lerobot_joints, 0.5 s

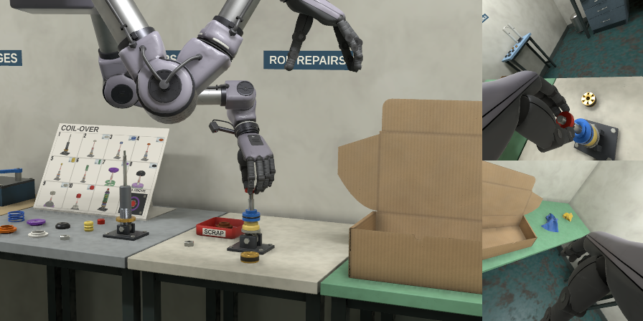R joints 23 16 126 -163 111 -170, 479 -199 1262, 0 0 -100, 100 0 0, 96, tips 15 -12 123, 26 105 124, 5 106 125, -16 106 122, -40 102 103. L joints 4 24 85 61 -83 -79, 412 334 942, -1 0 -100, -26 97 0, 24, tips 15 -29 124, 22 -67 125, 5 -69 125, -12 -63 122, -32 -64 110. Torso joints 768. Base. Camera 182 -1601 1286, 11 98 -14, 99 -11 0
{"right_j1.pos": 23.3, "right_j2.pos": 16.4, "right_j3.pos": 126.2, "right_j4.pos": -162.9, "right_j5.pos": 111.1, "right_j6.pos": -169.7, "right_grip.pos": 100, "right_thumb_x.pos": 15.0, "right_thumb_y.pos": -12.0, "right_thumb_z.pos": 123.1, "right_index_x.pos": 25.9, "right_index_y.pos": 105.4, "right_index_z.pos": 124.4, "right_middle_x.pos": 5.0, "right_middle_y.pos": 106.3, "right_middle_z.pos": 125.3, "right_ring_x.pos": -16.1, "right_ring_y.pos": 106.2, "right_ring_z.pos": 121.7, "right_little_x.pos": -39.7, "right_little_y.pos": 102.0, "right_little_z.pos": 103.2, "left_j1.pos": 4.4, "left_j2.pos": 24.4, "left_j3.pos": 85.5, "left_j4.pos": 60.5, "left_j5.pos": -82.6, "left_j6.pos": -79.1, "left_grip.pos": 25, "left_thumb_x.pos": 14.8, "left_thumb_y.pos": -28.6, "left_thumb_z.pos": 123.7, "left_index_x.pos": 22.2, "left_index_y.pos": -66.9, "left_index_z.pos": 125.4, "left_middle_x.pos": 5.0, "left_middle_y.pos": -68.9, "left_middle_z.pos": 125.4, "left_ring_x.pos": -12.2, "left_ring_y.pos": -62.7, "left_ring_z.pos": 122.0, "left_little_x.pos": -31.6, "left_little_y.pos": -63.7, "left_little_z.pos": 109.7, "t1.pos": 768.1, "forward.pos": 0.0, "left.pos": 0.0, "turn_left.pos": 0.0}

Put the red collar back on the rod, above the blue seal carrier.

{"right_j1.pos": 23.3, "right_j2.pos": 16.4, "right_j3.pos": 126.2, "right_j4.pos": -162.9, "right_j5.pos": 111.1, "right_j6.pos": -169.7, "right_grip.pos": 100, "right_thumb_x.pos": 15.0, "right_thumb_y.pos": -12.0, "right_thumb_z.pos": 123.1, "right_index_x.pos": 25.9, "right_index_y.pos": 105.4, "right_index_z.pos": 124.4, "right_middle_x.pos": 5.0, "right_middle_y.pos": 106.3, "right_middle_z.pos": 125.3, "right_ring_x.pos": -16.1, "right_ring_y.pos": 106.2, "right_ring_z.pos": 121.8, "right_little_x.pos": -39.7, "right_little_y.pos": 102.0, "right_little_z.pos": 103.2, "left_j1.pos": 5.0, "left_j2.pos": 23.6, "left_j3.pos": 82.8, "left_j4.pos": 59.8, "left_j5.pos": -81.7, "left_j6.pos": -81.1, "left_grip.pos": 10, "left_thumb_x.pos": 17.8, "left_thumb_y.pos": -47.6, "left_thumb_z.pos": 118.7, "left_index_x.pos": 21.3, "left_index_y.pos": -54.7, "left_index_z.pos": 122.1, "left_middle_x.pos": 5.0, "left_middle_y.pos": -60.4, "left_middle_z.pos": 122.6, "left_ring_x.pos": -12.5, "left_ring_y.pos": -62.6, "left_ring_z.pos": 122.1, "left_little_x.pos": -31.4, "left_little_y.pos": -64.4, "left_little_z.pos": 109.7, "t1.pos": 768.1, "forward.pos": -0.1, "left.pos": 0.2, "turn_left.pos": 0.0}
